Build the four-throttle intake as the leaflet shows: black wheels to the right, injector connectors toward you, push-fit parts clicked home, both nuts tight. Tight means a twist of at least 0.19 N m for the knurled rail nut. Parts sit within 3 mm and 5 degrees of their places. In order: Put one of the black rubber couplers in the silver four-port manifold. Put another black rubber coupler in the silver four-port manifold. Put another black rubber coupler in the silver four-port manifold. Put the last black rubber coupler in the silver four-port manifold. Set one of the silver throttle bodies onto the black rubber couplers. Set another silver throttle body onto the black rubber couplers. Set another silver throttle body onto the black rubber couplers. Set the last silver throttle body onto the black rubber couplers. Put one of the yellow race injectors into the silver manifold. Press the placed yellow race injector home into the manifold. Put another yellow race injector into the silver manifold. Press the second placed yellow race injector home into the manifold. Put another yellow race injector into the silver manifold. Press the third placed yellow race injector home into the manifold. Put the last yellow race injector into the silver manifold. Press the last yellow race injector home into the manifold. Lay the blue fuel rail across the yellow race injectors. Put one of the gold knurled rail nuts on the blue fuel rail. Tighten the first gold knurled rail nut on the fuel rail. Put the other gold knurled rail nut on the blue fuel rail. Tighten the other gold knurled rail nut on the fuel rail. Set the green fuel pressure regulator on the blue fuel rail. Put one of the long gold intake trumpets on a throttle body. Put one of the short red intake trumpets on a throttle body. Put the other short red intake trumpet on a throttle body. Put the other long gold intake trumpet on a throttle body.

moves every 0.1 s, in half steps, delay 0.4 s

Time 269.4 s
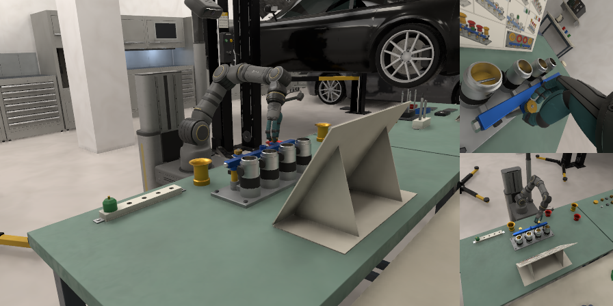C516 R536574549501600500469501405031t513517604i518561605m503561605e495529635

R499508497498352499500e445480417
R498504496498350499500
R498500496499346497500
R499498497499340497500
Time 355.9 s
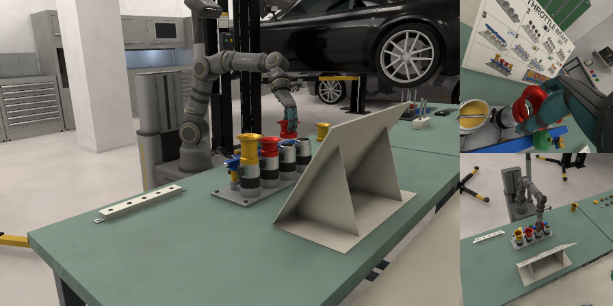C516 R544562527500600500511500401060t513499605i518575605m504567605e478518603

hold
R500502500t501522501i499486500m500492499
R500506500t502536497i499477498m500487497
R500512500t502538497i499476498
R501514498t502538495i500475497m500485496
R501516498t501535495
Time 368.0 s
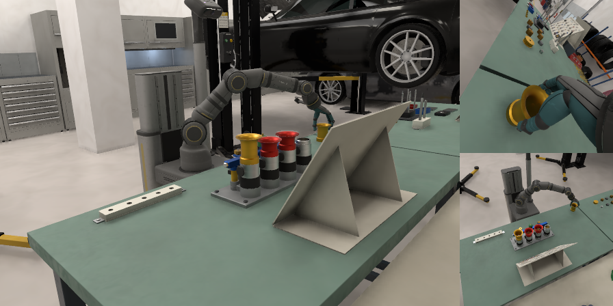C516 R602591652500600500596500527057t513502605i518577605m503566605e504532618

R456456389500504500500
R452456377500504500500
R449458370499506502500
R449458370499506502500
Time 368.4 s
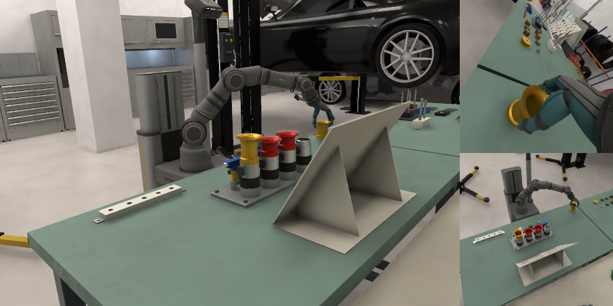C516 R601586648500600500596500527056t513504604i518578605m503566605e501529616

R449458370499506502500
R449458370500506500500
R449458370500506500500
R449458370500508500500
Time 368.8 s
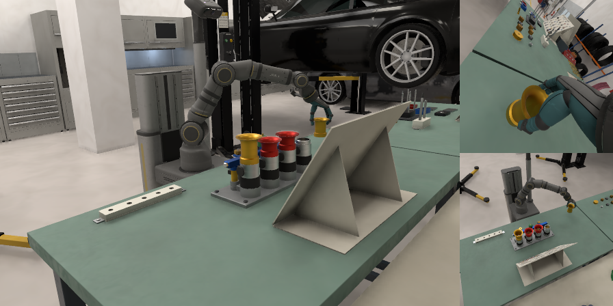C516 R594580630501600500597499524056t513503604i518577605m503566605e492523610

R449458370
R449458370501508503500
R447458369
R447460369500508500500
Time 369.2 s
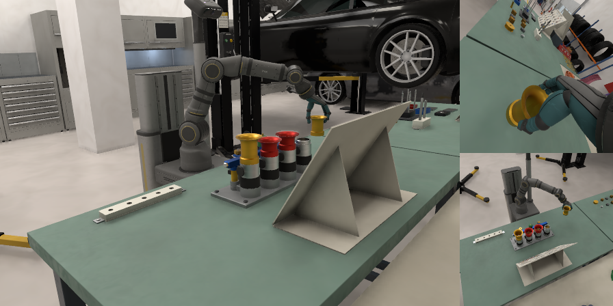C516 R586573610500600500598500521056t513503604i518577605m503566605e483519606

R449458370500508500500
R449458370
R450458368500506500500
R450460368500506500500
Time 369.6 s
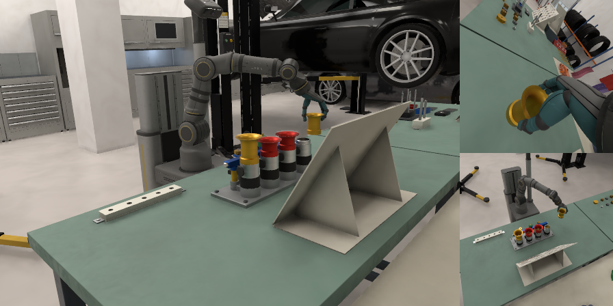C516 R578567590500600500598500517056t513503604i518577605m503566605e478518604

R449462370500506500500
R452466379
R456476393499504502500
R465492417
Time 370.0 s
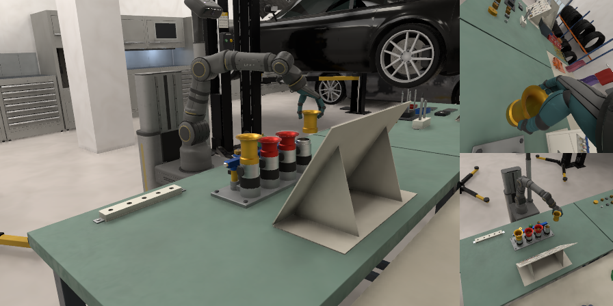C516 R570560569500600500599500514056t513503604i518577605m503566605e476518601

R476506442
R486510464500502500500
hold
hold
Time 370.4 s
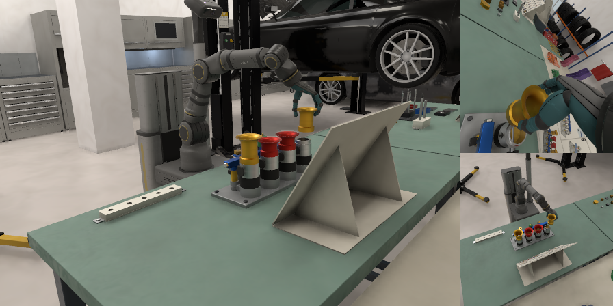C516 R562555550500600500599500511056t513503604i518577605m503566605e478520594

hold
hold
R500500500t501516500i499489500
R500504500t501529497i499481499m500490497
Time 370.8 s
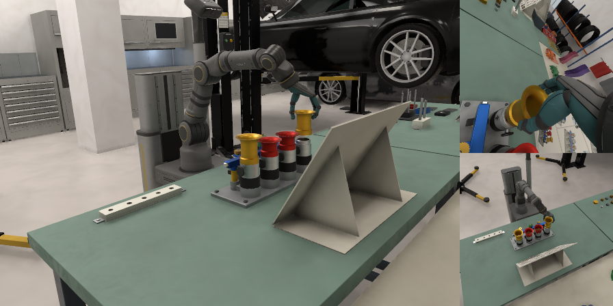C516 R559556543500600500599500510056t513503604i518577605m503566605e479521591

R499508502t502537493i499475498m500487496
R499512502499500497500
R497514501t502535494i499478499m501487497
R498514499m501486497
R498516499
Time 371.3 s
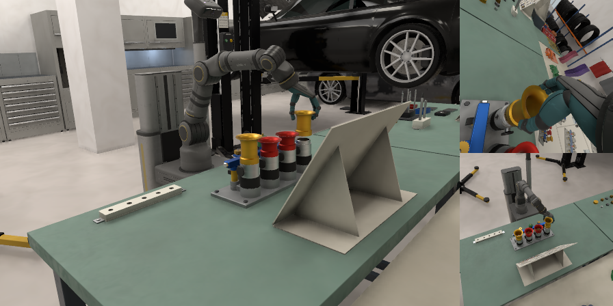C516 R559557543500600500600500510053t513505604i518575605m503566605e479521591

R500514500
R500514500
R500514500
R500514500
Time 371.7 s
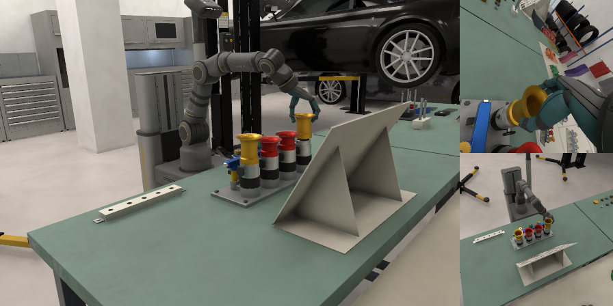C516 R559559543501600500600499510051t513507604i518575605m503566605e478520592

R498514499
R500514500
R499514497
R501514498
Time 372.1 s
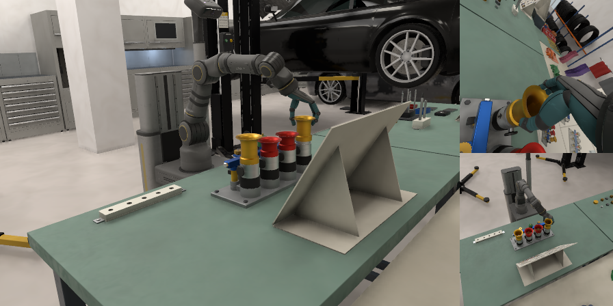C516 R559561543501600500600499510051t513507604i518575605m502566605e478520592

R499516497
R501520498
R501524498
R501528498502500501500
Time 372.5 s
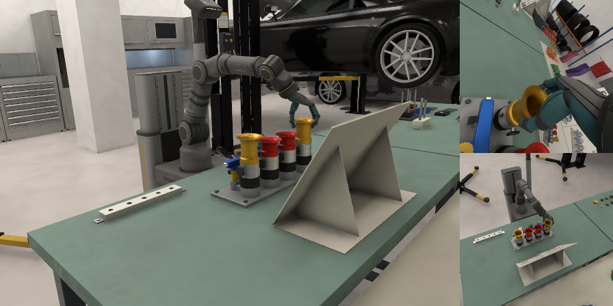C516 R559563543501600500600499510051t513507604i518575605m502566605e478520592

R502532497t502534494m501488497
R502502497500500500500
R502498497502500501500
hold
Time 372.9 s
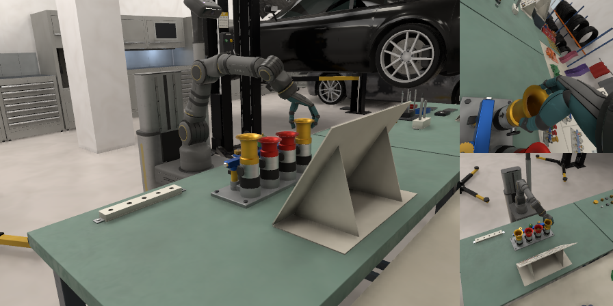C516 R559564543502600499599498510051t513507604i518575605m502566605e477520593

hold
hold
hold
hold
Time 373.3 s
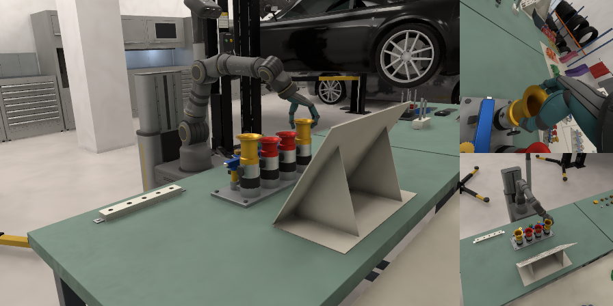C516 R559564543502600499599498510051t513507604i518574605m502566605e477520593

R502496497502500501500
R502492497
hold
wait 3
R502496497t500518499i499489500m501494499
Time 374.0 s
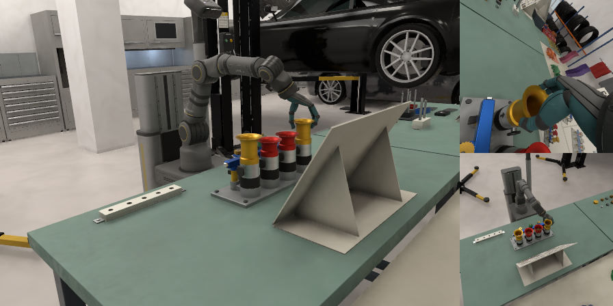C516 R559564543502600500599498510051t514507604i519574605m502566605e477520592

R502498497t499500500i500500501m500499500
Rt500499500i500501500m500501500
R501496498t500499500i500501500m500502500
Ri499500500m500502500
Rt500499500i499501500m500503500
R501494498t499493500i499507500m500512500
Rt498487499i499511499m500517500
Rt498483497i499511498m501519500
Rt499489498i499506499m501512500
R498498499t500497500i500501500
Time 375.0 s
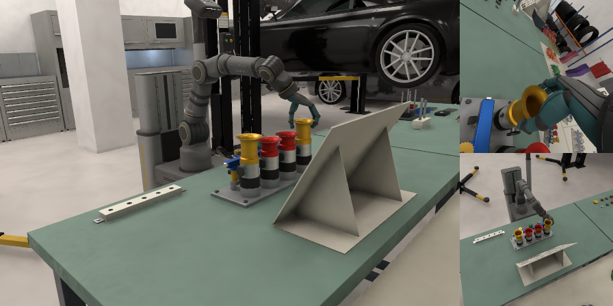C516 R559563543502600500599498510058t515503604i519578605m503569605e477520592

R498496499t500502501
R498486499
R500476500
R501458498
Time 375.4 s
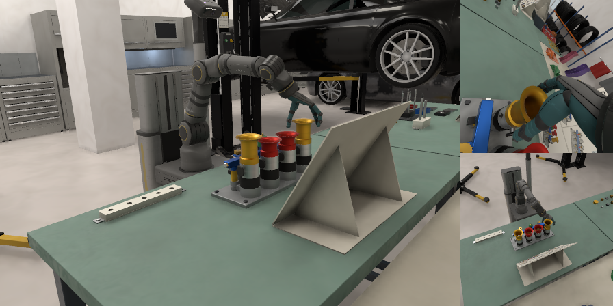C516 R559563543501600500599499510081t513487602i518590604m503588605e478520592

R501448498
R500456500
R498474499
hold
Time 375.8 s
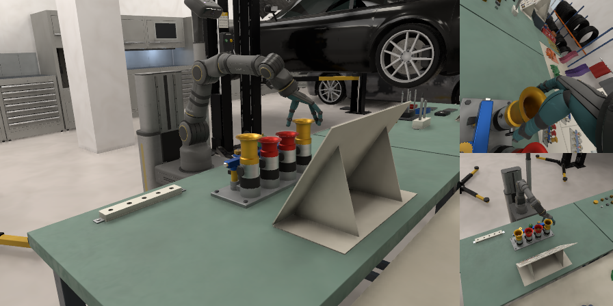C516 R559561543501600500599499510081t513489603i518589604m503589605e478520592

hold
hold
hold
R495486504
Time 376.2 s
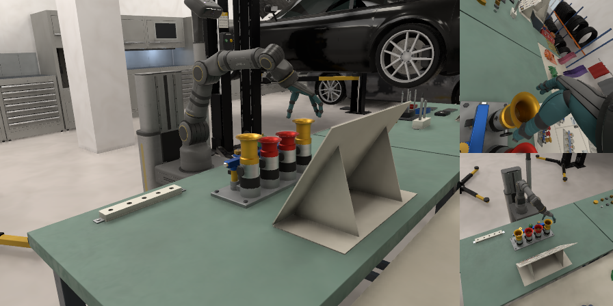C516 R559555543501600500599499510081t513489603i518589604m503589605e478521592

R488472509
R469460521
R450456533
R431454547
R417452558
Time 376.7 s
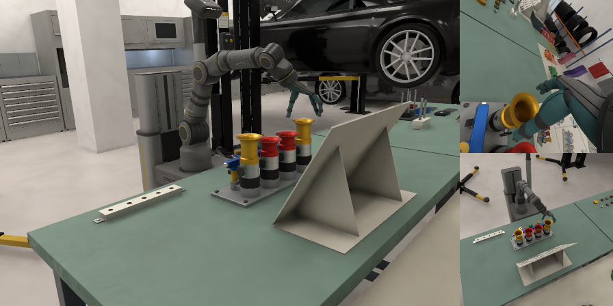C516 R559554543501600500599499510081t513489603i518589604m503589605e478521592

R414454561
R415456562
R427462553
R440470544
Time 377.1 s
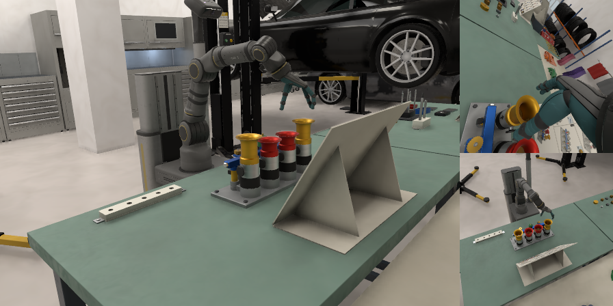C516 R553548548502600500599498510081t513489603i518589604m503589605e473518597

R460480528
hold
hold
hold
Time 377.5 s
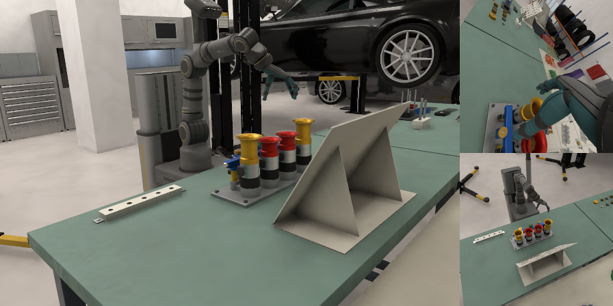C516 R540541557502600500599498510081t513489603i518589604m503589605e464515609

hold
hold
hold
hold
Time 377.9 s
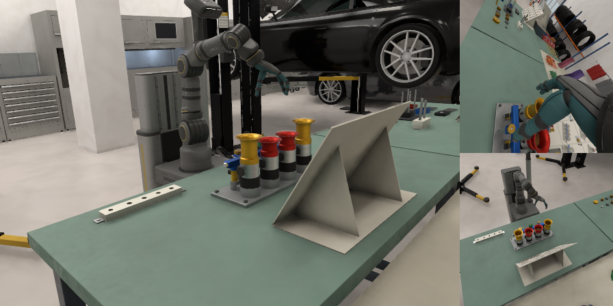C516 R535538561502600500599498510081t513489603i518589604m503589605e461515613

hold
hold
hold
hold
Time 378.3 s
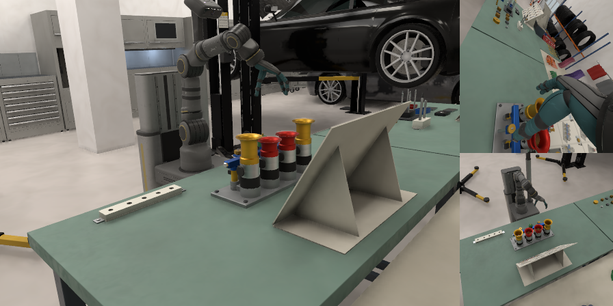C516 R535538561501600500599499510081t513489603i518589604m503589605e461515613

hold
hold
hold
hold
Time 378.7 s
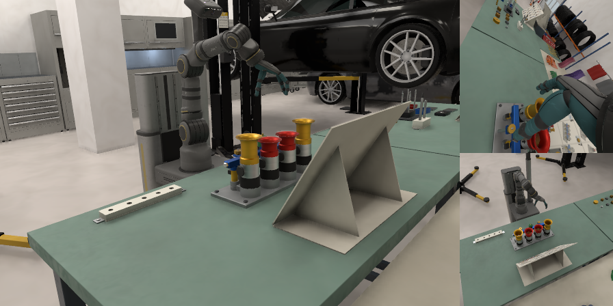C516 R535538561501600500599499510081t513489603i518589604m503589605e461515613

done
